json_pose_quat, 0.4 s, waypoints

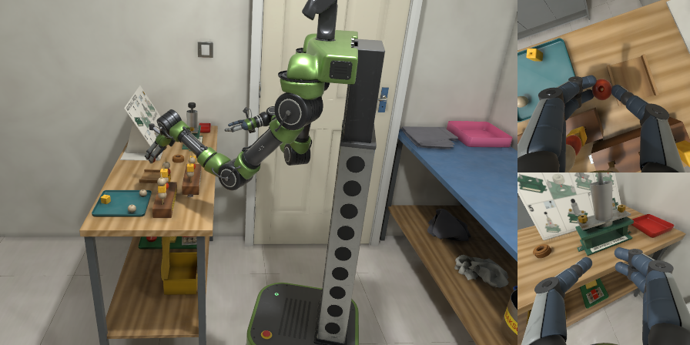R 502 -555 121, 93 -14 -34, -15 -99 0, 32, tips 0 -26 146, 12 24 147, -12 24 147. L 709 -60 137, 55 -2 -84, -15 -99 -8, 22, tips 0 20 145, 12 -19 147, -12 -21 147. Base. Camera -45 1581 904, 16 -89 -42, -98 -20 4
{"right": {"position": [0.502, -0.555, 0.121], "rotation": [0.044, 0.817, -0.060, 0.571], "gripper": 0.032, "thumb": [0.000, -0.026, 0.146], "index": [0.012, 0.024, 0.147], "middle": [-0.012, 0.024, 0.147]}, "left": {"position": [0.709, -0.060, 0.137], "rotation": [0.016, -0.955, 0.084, -0.285], "gripper": 0.022, "thumb": [0.000, 0.020, 0.145], "index": [0.012, -0.019, 0.147], "middle": [-0.012, -0.021, 0.147]}, "base": [0.000, 0.000, 0.000]}

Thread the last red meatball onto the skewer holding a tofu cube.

{"left": {"position": [0.665, -0.159, 0.191], "rotation": [0.057, -0.957, -0.055, -0.281], "gripper": 0.019, "thumb": [0.000, 0.018, 0.145], "index": [0.012, -0.018, 0.146], "middle": [-0.012, -0.019, 0.146]}}
